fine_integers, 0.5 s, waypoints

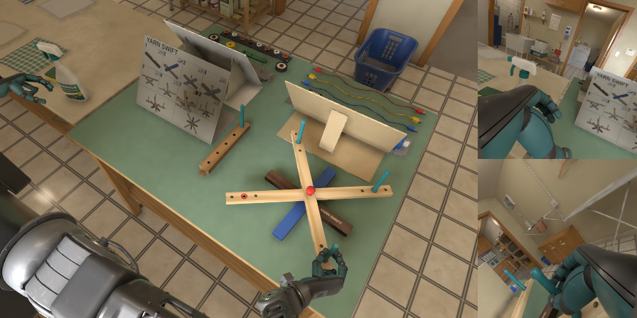R 401 -608 940, 94 15 -30, 16 -99 1, 9, tips 15 34 124, 23 58 125, 6 58 125, -10 43 56. L 416 461 1031, 38 -67 -64, -87 -49 0, 50, tips 15 -14 124, 24 -80 126, 7 -80 125, -10 -40 66. Base. Camera 61 -511 1751, 50 28 -82, 48 -87 0
40094,-60750,93968,-24578,-2031,-18090,900,1519,3395,12384,2337,5798,12529,590,5790,12496,-1009,4281,5585,41633,46141,103135,21688,-12653,10248,5022,1495,-1437,12432,2357,-7959,12551,666,-7960,12529,-994,-4049,6578,0,0,0

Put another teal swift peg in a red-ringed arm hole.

40093,-60752,93970,-24578,-2030,-18090,1881,1492,2684,12414,2378,6543,12558,604,6506,12544,-1010,4233,5681,41633,46139,103134,21689,-12653,10246,5023,1496,-1445,12433,2367,-7988,12549,669,-7949,12530,-992,-4049,6588,0,3,-1
